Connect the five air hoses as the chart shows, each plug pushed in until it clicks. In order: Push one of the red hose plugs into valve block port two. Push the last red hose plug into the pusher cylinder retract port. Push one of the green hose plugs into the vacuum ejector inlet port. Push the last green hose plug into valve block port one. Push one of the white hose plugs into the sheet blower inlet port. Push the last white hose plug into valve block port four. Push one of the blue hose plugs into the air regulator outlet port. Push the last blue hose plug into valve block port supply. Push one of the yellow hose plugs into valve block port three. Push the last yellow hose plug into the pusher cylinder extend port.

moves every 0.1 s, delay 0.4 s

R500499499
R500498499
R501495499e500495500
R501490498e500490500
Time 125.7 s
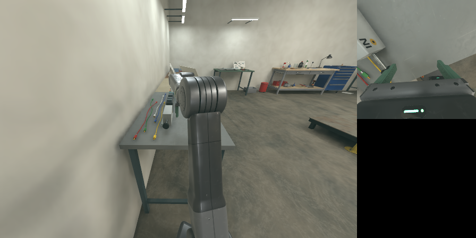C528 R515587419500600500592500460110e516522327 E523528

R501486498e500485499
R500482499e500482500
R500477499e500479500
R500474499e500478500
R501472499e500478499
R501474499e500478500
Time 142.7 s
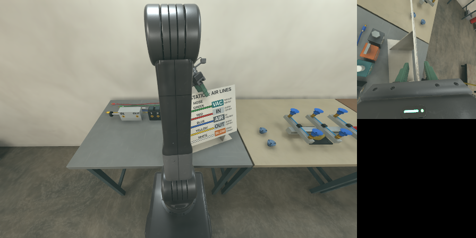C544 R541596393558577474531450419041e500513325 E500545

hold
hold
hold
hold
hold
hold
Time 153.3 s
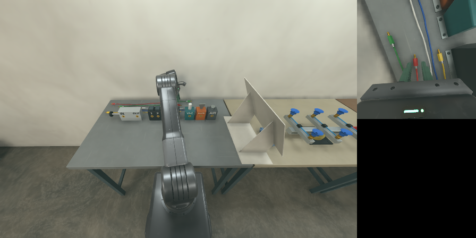C544 R504662475522597495479500402026e488576390 E500545

R500508500
R500503499
hold
R500499499500500500474
hold
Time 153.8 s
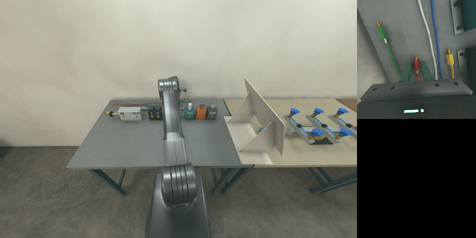C545 R503675476516599497481500402026e489582392 E500545

hold
hold
hold
hold
hold
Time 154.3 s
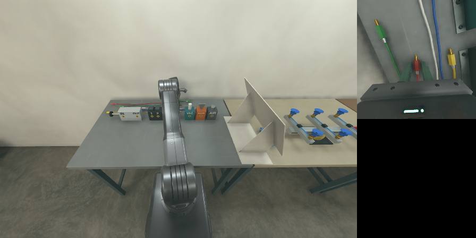C545 R503676476516599497481500402026e489583392 E500545

hold
hold
R501499499
R502499498
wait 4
R497480494500498500500
R492461488500494500500
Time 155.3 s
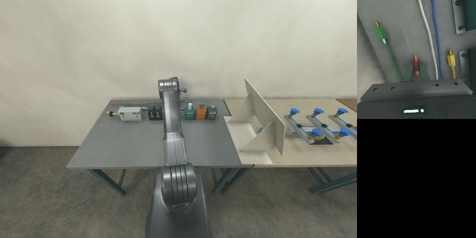C545 R504676476516599497481500402016e489582392 E500545

R485450478501489500500
R479452470500486500500
R475453465500484500500
R475455463499484500500
R474456461499484499500
R474458460499484499500
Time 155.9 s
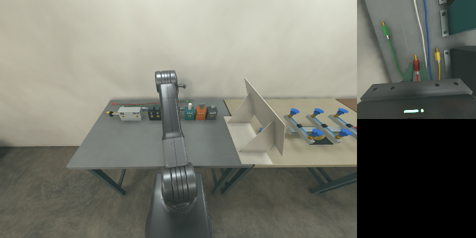C545 R499661469516599499492501400016e488569387 E500545

R474462457500484500500
R474468454500484500500
R474476449500484500500
R474484445499484500500
R476492443499484500500
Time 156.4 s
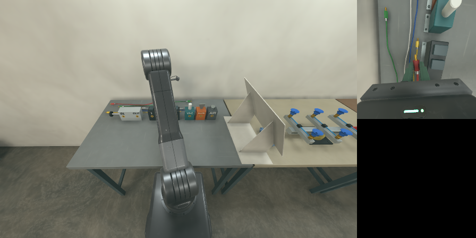C544 R485638450517599504522500402016e482542367 E500545

R478499442500484500500
R479504441500484500500
R480506441500484500500
R480506441499484500500
R479506440499484500500
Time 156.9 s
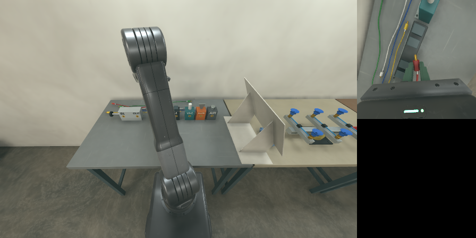C544 R472629422515598509550500413016e480523343 E500545

R479506440500484500500
R480507441500484500500
R480509442499484500500
R481514448499484500500
R491525478500484500500
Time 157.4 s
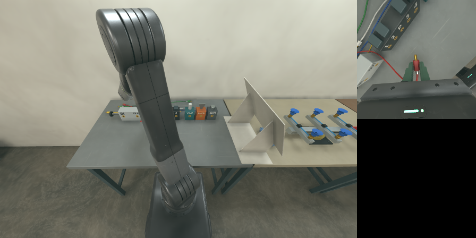C544 R459632388512598514575500434016e481513318 E500545

R502535513500484500500
R510537539499484501500
R514532551500484501500
R516528555501484500500
R516527555501484499500
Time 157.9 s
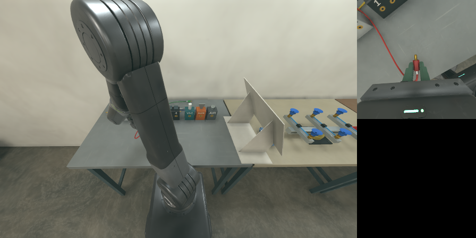C544 R452641371509598518590500456016e480512311 E500545

R515526554501484500500
R512523552501486500500
R508517544501489500500
R504511534501493500500
R502505519501496500500
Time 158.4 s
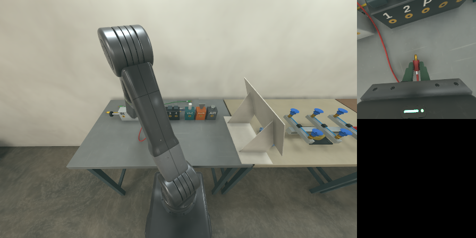C544 R459658397503598518599500485016e471522335 E500545

hold
R501499500501500500500
hold
hold
hold
